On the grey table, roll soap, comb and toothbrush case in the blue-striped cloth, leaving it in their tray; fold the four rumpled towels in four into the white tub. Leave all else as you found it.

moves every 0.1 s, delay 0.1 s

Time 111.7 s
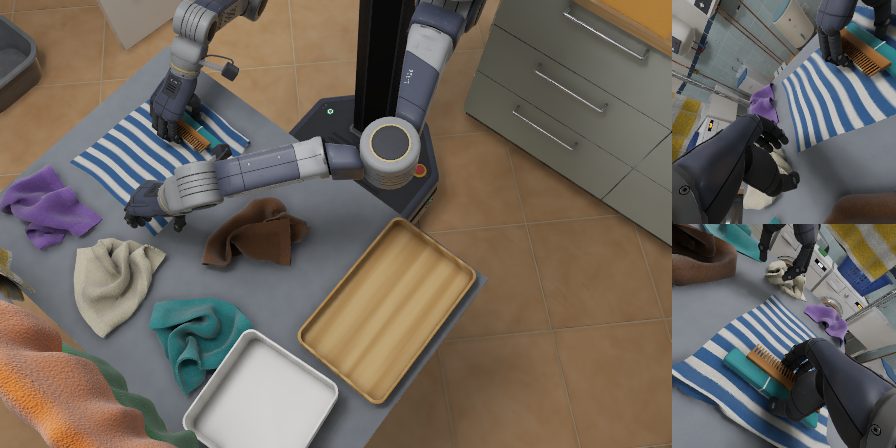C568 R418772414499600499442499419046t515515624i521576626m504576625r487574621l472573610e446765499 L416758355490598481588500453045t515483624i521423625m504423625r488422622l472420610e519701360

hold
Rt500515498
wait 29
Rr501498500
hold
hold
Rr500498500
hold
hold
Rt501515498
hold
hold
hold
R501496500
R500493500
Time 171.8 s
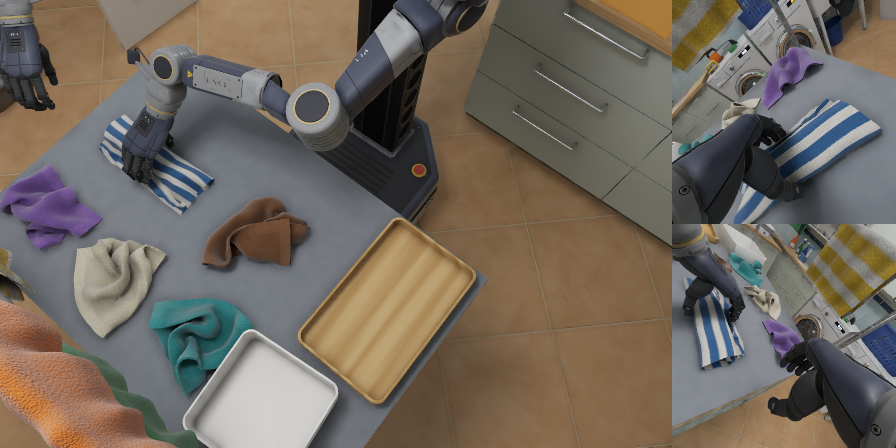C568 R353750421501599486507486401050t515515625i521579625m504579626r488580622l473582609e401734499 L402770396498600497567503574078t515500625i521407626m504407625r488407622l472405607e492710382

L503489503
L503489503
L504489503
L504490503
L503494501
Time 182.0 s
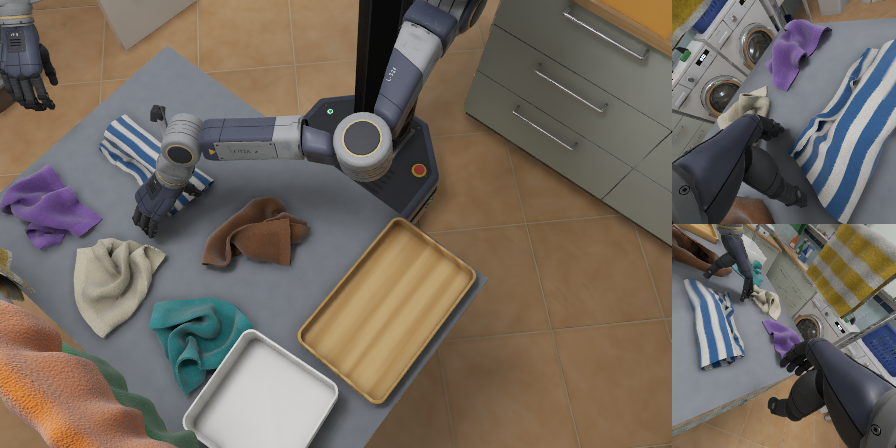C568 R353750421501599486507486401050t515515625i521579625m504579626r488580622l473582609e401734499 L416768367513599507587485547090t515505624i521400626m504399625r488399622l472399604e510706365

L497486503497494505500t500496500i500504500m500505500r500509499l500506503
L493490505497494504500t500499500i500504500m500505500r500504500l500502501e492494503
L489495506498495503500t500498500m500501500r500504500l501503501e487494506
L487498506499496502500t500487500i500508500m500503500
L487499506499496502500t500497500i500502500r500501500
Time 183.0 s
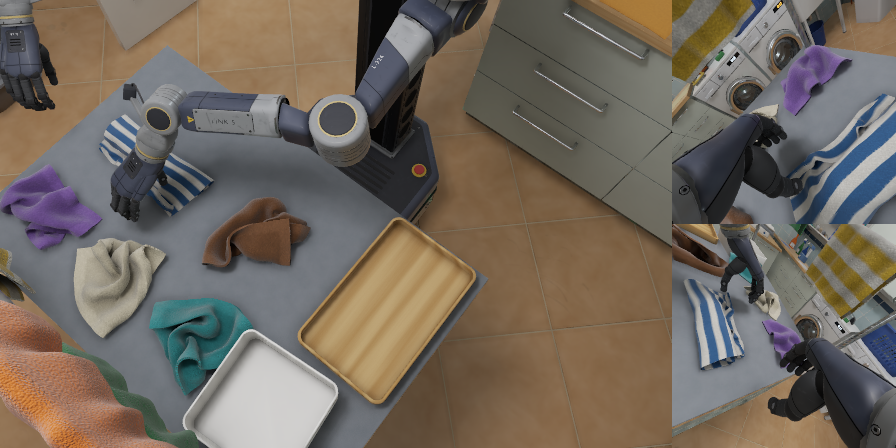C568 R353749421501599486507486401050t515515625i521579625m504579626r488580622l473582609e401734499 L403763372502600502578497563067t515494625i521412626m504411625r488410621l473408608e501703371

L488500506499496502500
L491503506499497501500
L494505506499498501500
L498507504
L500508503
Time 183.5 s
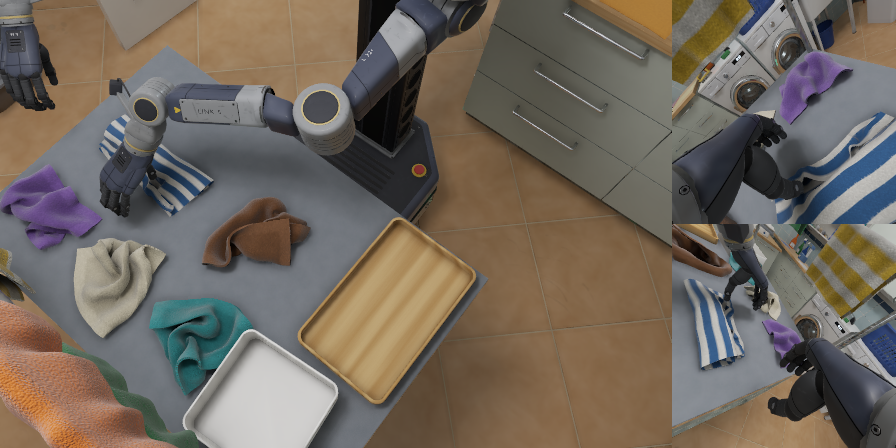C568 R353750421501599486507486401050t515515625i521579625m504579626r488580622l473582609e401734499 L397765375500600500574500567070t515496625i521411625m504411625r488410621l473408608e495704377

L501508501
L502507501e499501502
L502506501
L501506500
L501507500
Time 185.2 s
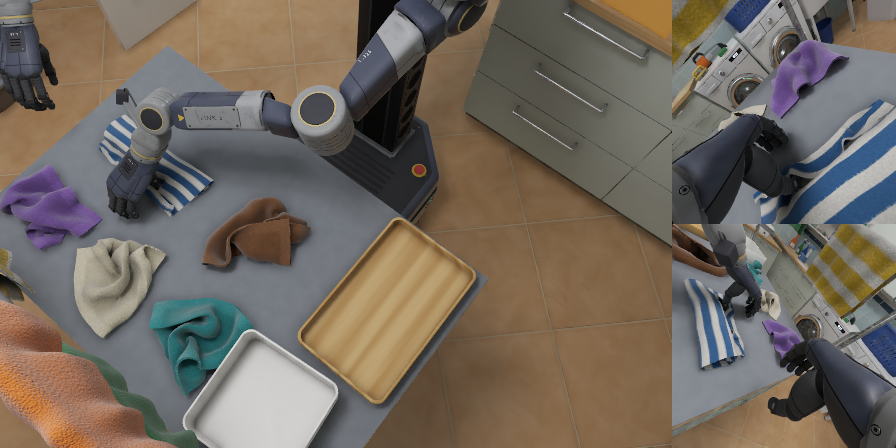C568 R353750421501599486507486401050t515515625i521579625m504579626r488580622l473582609e401734499 L397773375500600500574500567050t515487625i521422626m504422626r488421622l473422609e494707379

Lt500490500i500513500m500513500r500512500l500507500
Lt500489500i500506500m500506500r500505500l500505500
Lt500495500m500501500r500506500l500504500
Lt500495498i500505499m500503499r500508500l500508500
Lt500496500i500502500m500502500r500502500l500501500
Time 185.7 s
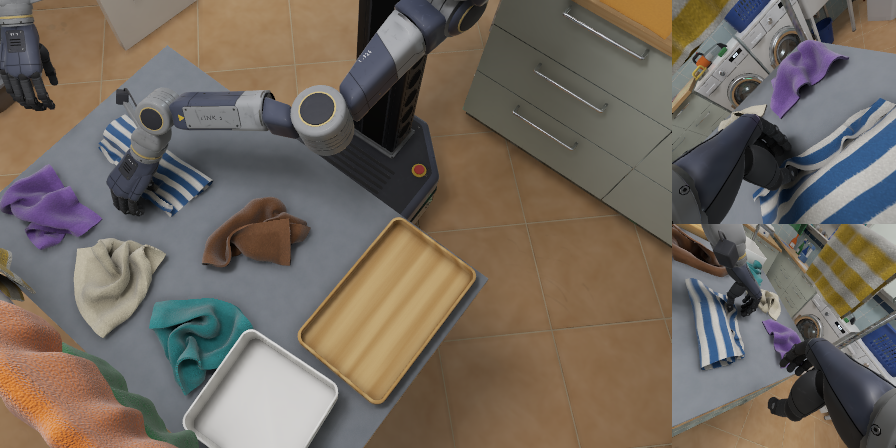C568 R353750421501599486507486401050t515515625i521579625m504579626r488580622l473582609e401734499 L397773375500600500574500567022t515473625i521436626m504435626r488435622l473434609e494707379

Lt500496499i500502499m500501499r500503500l500503500
Lt500493498i500502499m500501499r500502500l500502500
L502499501t500499500i500499500m500501500r500498500l500498500
Lm500500501l500496500
L502499501
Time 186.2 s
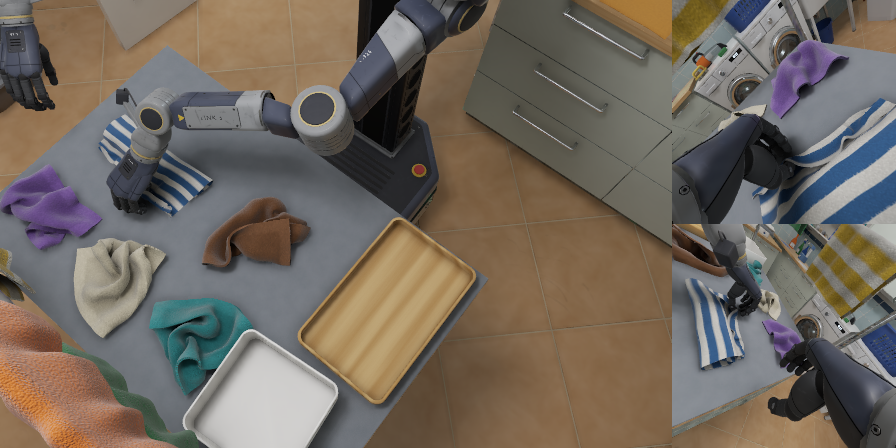C568 R353750421501599486507486401050t515515625i521579625m504579626r488580622l473582609e401734499 L397773376500600500574500567012t515466623i521440625m504438625r488441622l472439609e494707379

L502499501
L503499501
hold
L502499501
hold
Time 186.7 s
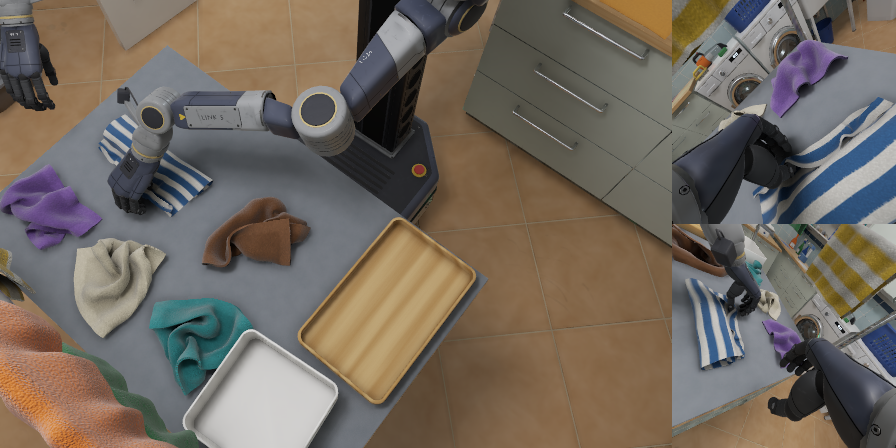C568 R353749421501599486507486401050t515515625i521579625m504579626r488580622l473582609e401734499 L397773376500600500574500567016t515469624i521438625m504437626r488437622l472435609e494707378

L502498502
hold
hold
L502499501
hold
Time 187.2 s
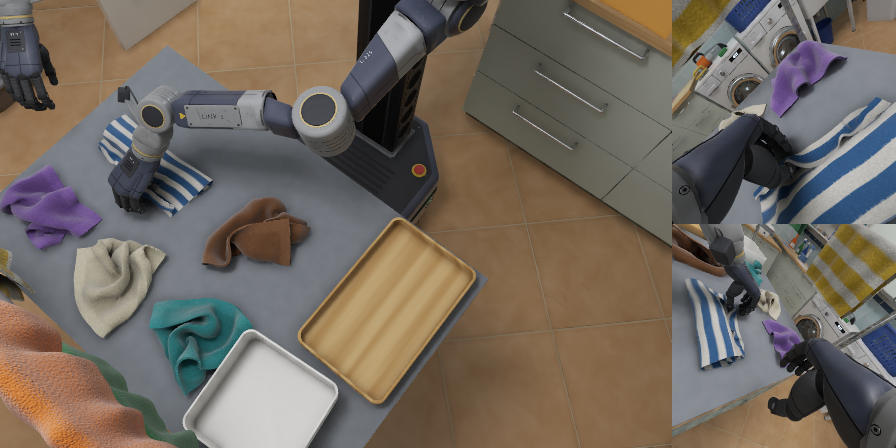C568 R353749421501599486507486401050t515515625i521579625m504579626r488580622l473582609e401734499 L397773376500600500574500567016t515469624i521438625m504437626r488437622l472435609e494707378

L502499501
hold
hold
L502499500
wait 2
L502498501t500495500i500504500m500506500r500505500l500505500
hold
L502497501t500495500i500505500m500506500r500506500l500505500
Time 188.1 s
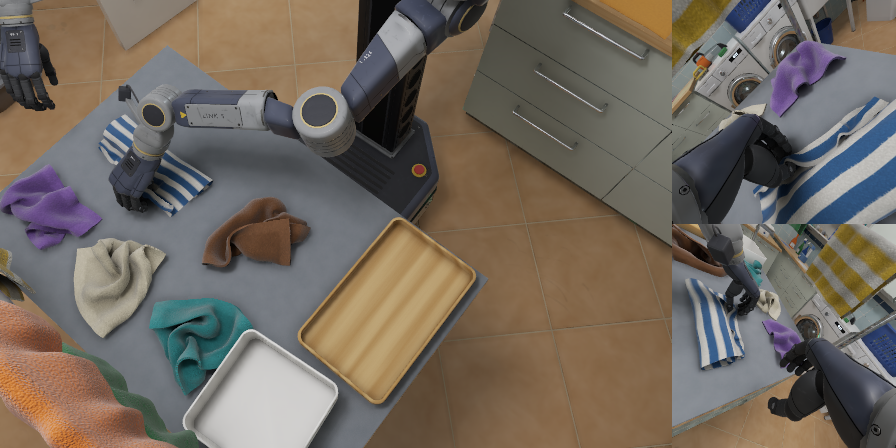C568 R353750421501599486507486401050t515515625i521579625m504579626r488580622l473582609e401734499 L398773377500600500574500567011t515466624i521440625m504440626r488440622l472438609e494707378

L502497501t500496500i500505500m500506499r500506500l500506500
L502497501t500496500i500505500m500506500r500506500
L502497500t500496500i500505500m500505500r500506500l501506500
Lt500496500i500505500m500505500r500506500l501506500
Lt500496500i500505499m500505499r500505500l500506500
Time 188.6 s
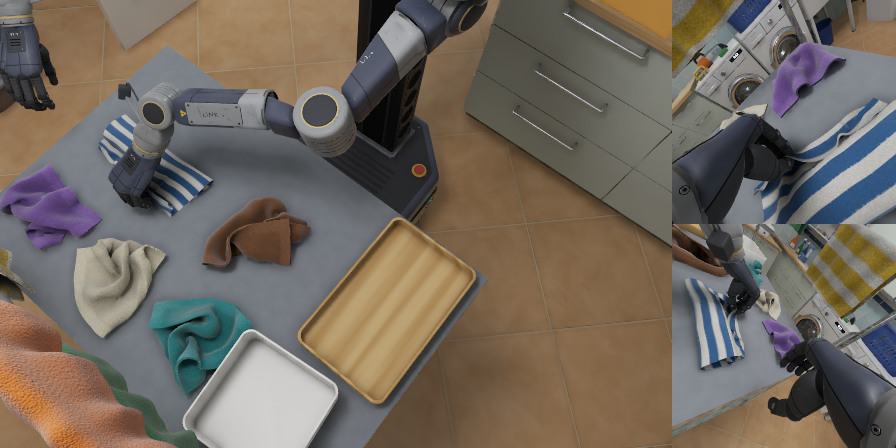C568 R353750421501599486507486401050t515515625i521579625m504579626r488580622l473582609e401734499 L398772377500600500574500567000t515460624i521447626m504449626r487449622l472446610e495707377

Lt500494500i500506499m500504500
hold
Lt500495498i499503499m500502499
Lt500489496i498507498m501504498
Lt501486495i498509497
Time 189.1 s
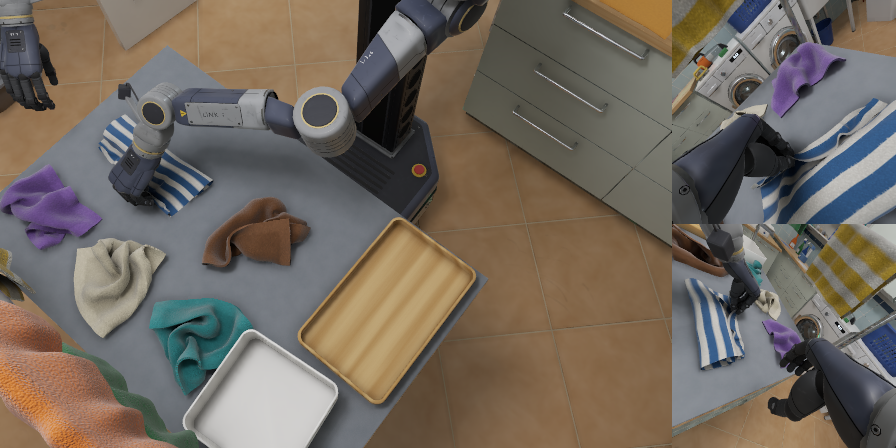C568 R353750421501599486507486401050t515515625i521579625m504579626r488580622l473582609e401734499 L398772377500600500574500567000t515460626i522448626m504452626r488453622l472451609e495707377

Lt501486495
Lm500504498
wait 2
L501497500501500499500
L501495499502501498500
L500493498502502498500
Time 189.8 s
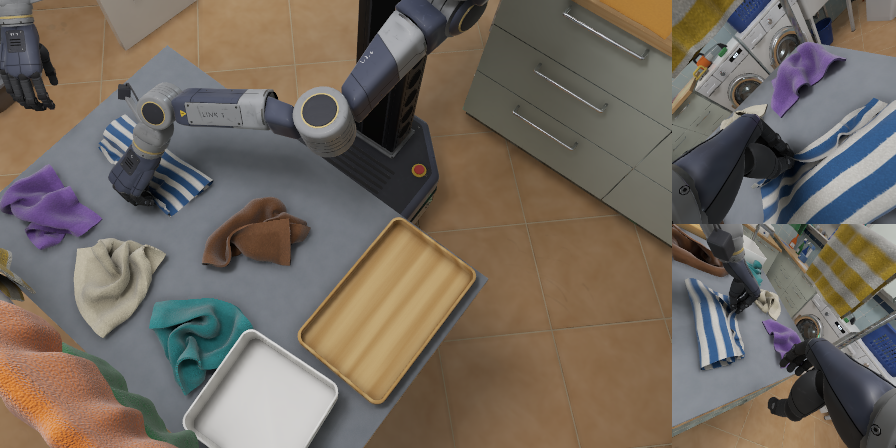C568 R353749421501599486507486401050t515515625i521579625m504579626r488580622l473582609e401734499 L398771377501600501574499567000t515460625i521449626m504453626r488453622l472451609e494707378

L500493497502502498500
L500494498502502498500
L500494498502502498500
L499494497502502498500
L499494497502502498500
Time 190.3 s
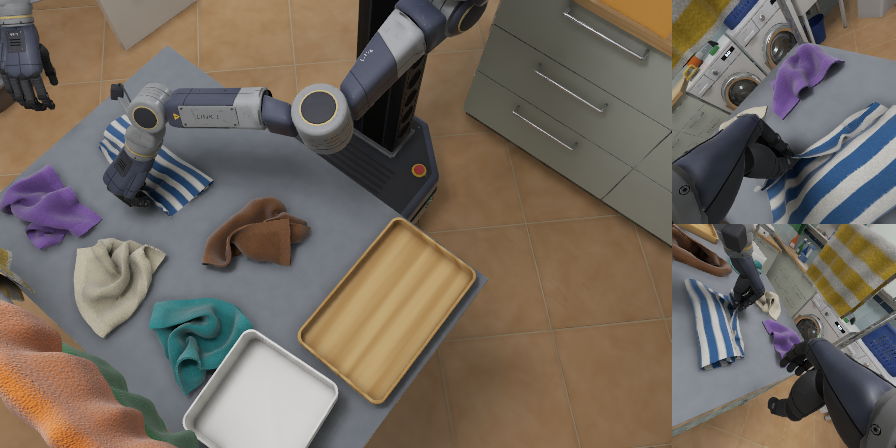C568 R353750421501599486507486401050t515515625i521579625m504579626r488580622l473582609e401734499 L397768376505600504576493564000t515460625i521449626m504453626r488453622l472451609e494705378

L499494497502503498500
L499494497502503498500
L499494497502503498500
L499495498501503498500
L500497499
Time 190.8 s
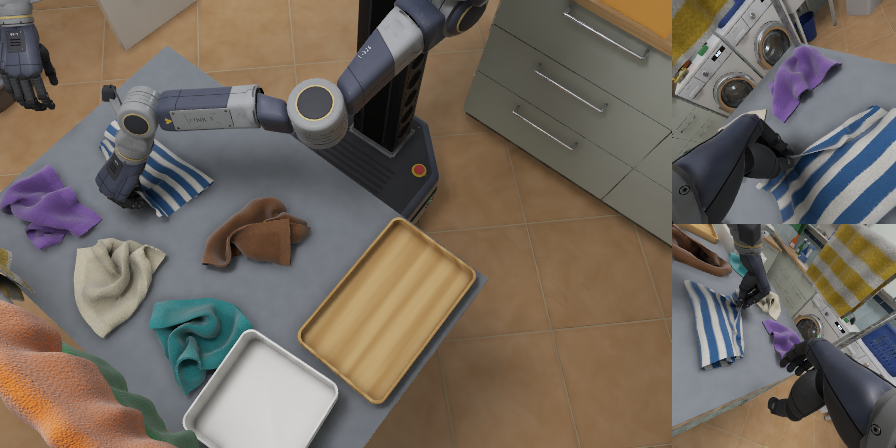C568 R353750421501599486507486401050t515515625i521579625m504579626r488580622l473582609e401734499 L396766374510599508579488560000t515460625i521449626m504453626r488453622l472451609e492704380

hold
hold
L501501498
L501504497
L501506498499500501500
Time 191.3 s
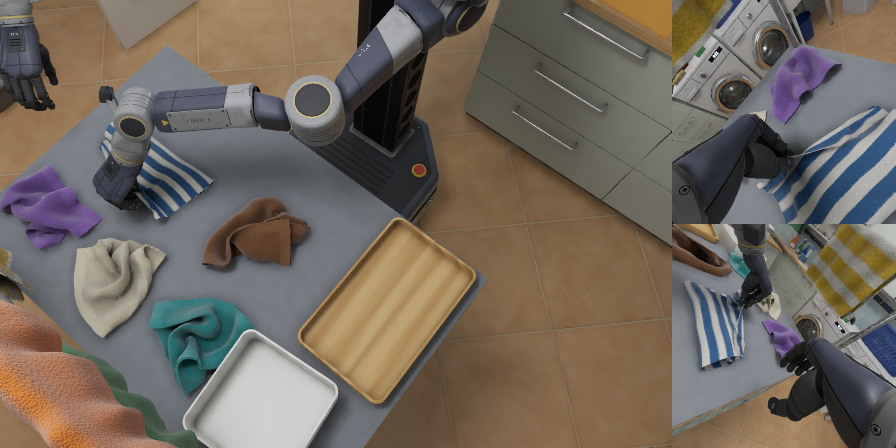C568 R353749421501599486507486401050t515515625i521579625m504579626r488580622l473582609e401734499 L396766373511599508580487559000t515460625i521449626m504453626r488453622l472451609e491704381

L501506498499500502500
L501505498499500502500
L501505498498499502500
L502506499498498503500e500502499
L502507499498498503500e503500498
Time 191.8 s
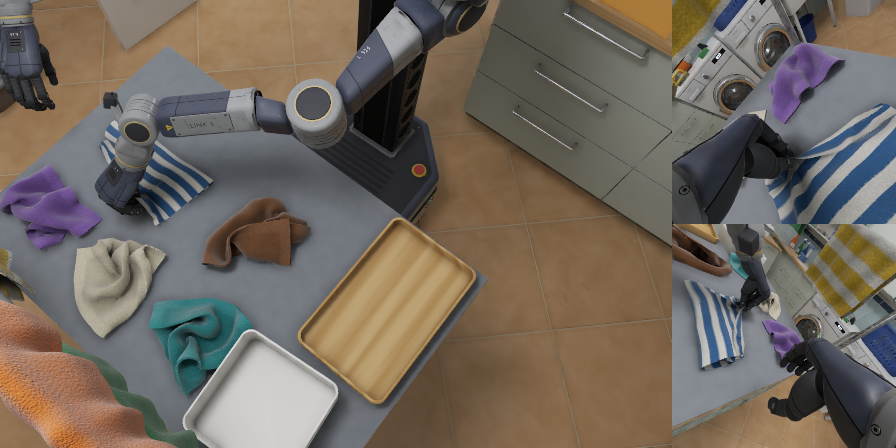C568 R353749421501599486507486401050t515515625i521579625m504579626r488580622l473582609e401734499 L395769372508600506580491560000t515460625i521449626m504453626r488453622l472451609e491706381

L502506499497498503500e502502499
L502505501497498503500
L502503501499499502500
L502500501500500501500
L502499500
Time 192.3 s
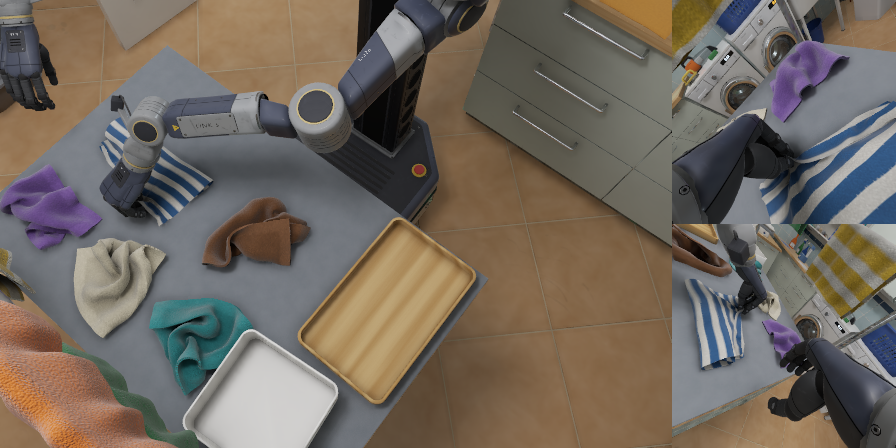C568 R353749421501599486507486401050t515515625i521579625m504579626r488580622l473582609e401734499 L395772372503600502578496562000t515460625i521449626m504453626r488453622l472451609e493707379

hold
hold
hold
L501499499499499502500t501488496i500506498m500501498r500498500l500498500
L500500498498499503500t501497498i501496501m500494500r500493500l499494500
L500500498497499504500t500507499i500490500m500489500r500486500l499483501
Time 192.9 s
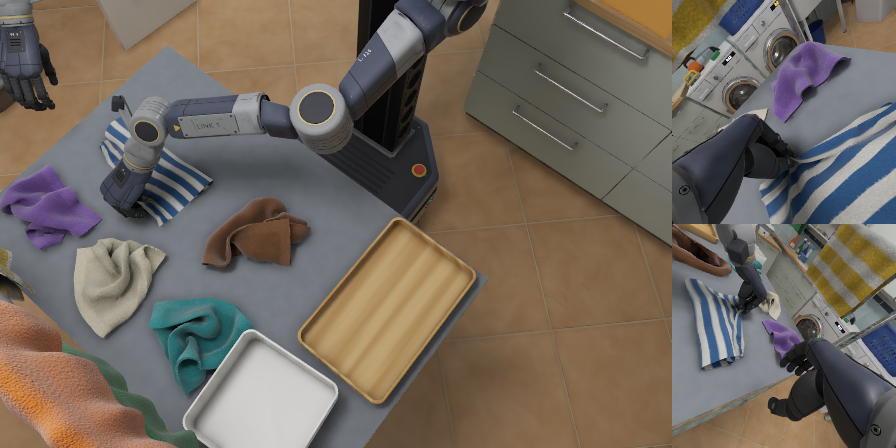C568 R353750421501599486507486401050t515515625i521579625m504579626r488580622l473582609e401734499 L395772371501600501578498563000t515460625i521449626m504452625r488452622l472450609e493707379

L499500498497499504500t500511499i500487500m500486500l501488500
L499500497497499503500t500511500i500489499m500488500r500493499l501490499
L499500498498499503500t500506500i500494499r500494500l501495499
L499500497498499503500
L499500496497499503500
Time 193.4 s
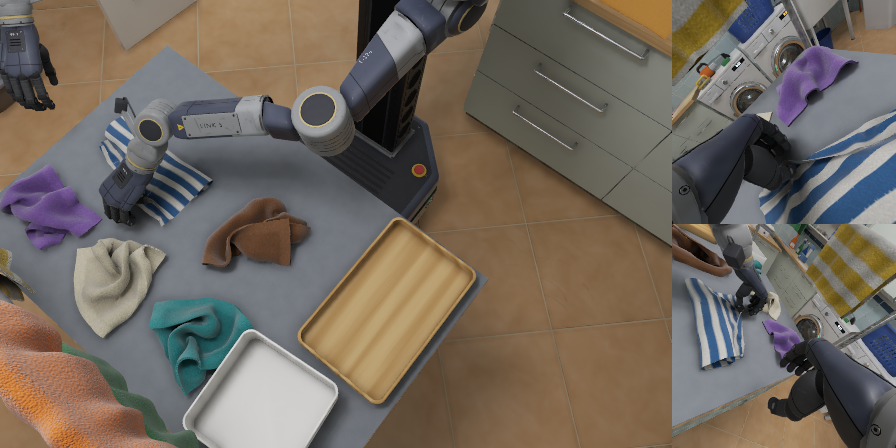C568 R353750421501599486507486401050t515515625i521579625m504579626r488580622l473582609e401734499 L393773369495600496577506564020t515471624i521436625m504436625r487437622l472434609e494708378

L498500495497499503500r500499500
L497499495498500503500
L497498495
L498497496499500502500
L498494497
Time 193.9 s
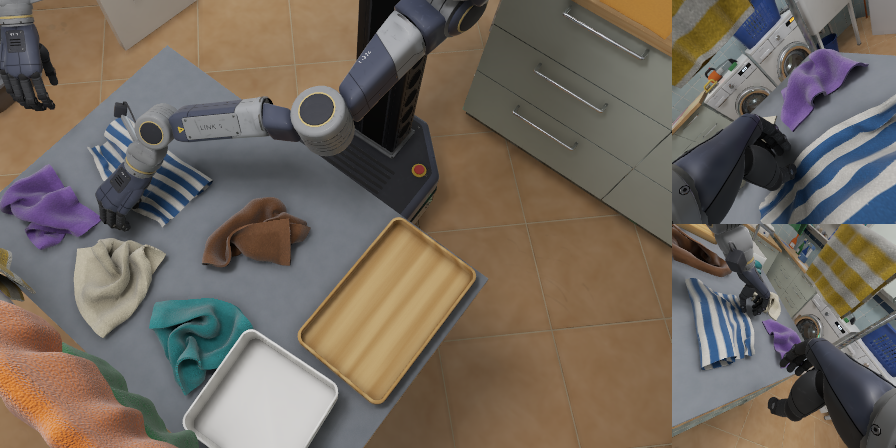C568 R353750421501599486507486401050t515515625i521579625m504579626r488580622l473582609e401734499 L391773366491599493576512564021t515471624i521436625m504436625r487435622l472433609e494708379

L499490498
L499487500500500499500
L500487502
L500487502501500499500
L500488501
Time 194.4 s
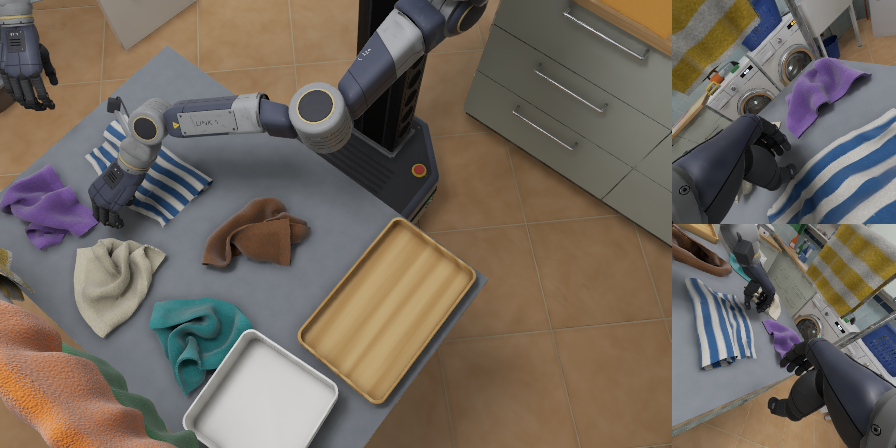C568 R353750421501599486507486401050t515515625i521579625m504579626r488580622l473582609e401734499 L390767366491599492576512564021t515471624i521436625m504436625r487435622l472433609e493706379

L501492501e497493501
hold
hold
hold
L503496505501499499500t500508500i500491500m500491500r500491500l500491500
